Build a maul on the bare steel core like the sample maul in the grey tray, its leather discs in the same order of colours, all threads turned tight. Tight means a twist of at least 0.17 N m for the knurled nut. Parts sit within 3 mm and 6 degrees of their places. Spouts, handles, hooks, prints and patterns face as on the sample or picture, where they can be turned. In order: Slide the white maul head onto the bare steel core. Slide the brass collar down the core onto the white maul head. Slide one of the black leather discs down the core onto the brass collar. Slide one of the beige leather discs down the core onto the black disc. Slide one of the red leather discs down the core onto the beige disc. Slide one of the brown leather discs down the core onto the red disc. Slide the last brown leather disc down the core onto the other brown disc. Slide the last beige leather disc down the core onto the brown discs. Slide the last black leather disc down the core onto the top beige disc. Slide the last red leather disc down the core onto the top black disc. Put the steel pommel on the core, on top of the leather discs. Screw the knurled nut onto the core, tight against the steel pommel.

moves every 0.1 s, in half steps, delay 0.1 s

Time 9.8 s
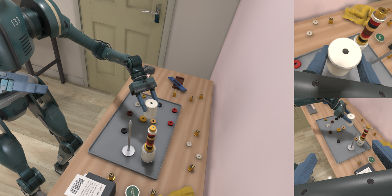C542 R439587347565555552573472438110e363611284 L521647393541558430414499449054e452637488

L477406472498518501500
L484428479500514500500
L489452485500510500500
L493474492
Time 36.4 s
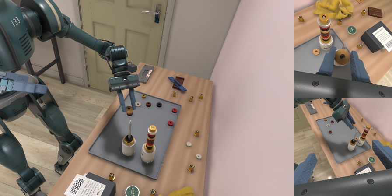C542 R439587347565555552573472438110e364611284 L498636375527570433408499461029e464631477

L505502481
L509504460
L512506452
L509508460
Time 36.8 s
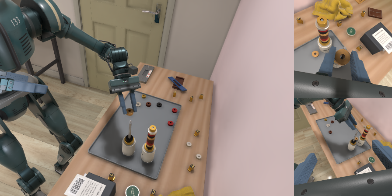C542 R439587347565555552573472438110e363611284 L499636371527570434408499462029e465631473

L506510478
L502512492
L502514499
L500516500
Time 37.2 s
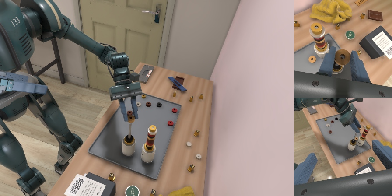C542 R439587347565555552573472438110e363611284 L500638366527570434408499461029e465632468

L498526501
L498538501
L500558500
L500576500
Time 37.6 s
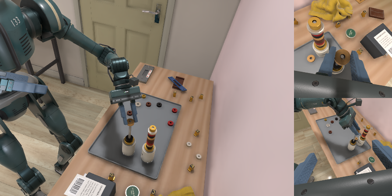C542 R439587347565555552573472438110e363611284 L500644366527570434408499461029e464634469

L500582500
L500576500
L500556500
L500538500
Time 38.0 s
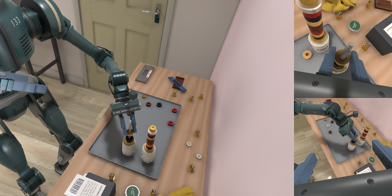C542 R439587347565555552573472438110e363611284 L500660366527570433408499461029e459639471

L500518500
L500506500
hold
hold
L500502500501500502512
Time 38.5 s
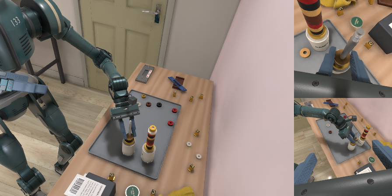C542 R439587347565555552573472438110e363611284 L500664366527569433408499461029e457640471

hold
hold
hold
L497498511500500500510
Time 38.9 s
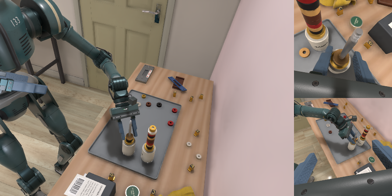C542 R438587347565555552573472438110e363611284 L500665365527570433408498461041e457640471

L488488528499500498500
L489484553499498498500
L498484577500494500500
L523490588500490500500
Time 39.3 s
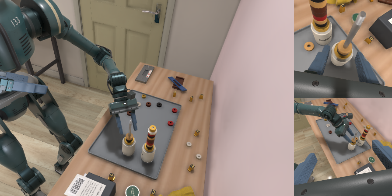C542 R439587347565555552573472438110e363611284 L499663374528569434408499460051e456639477

L551502586499486498500
L572510581497482499500
L578514580498480501500
L578514580500480500500
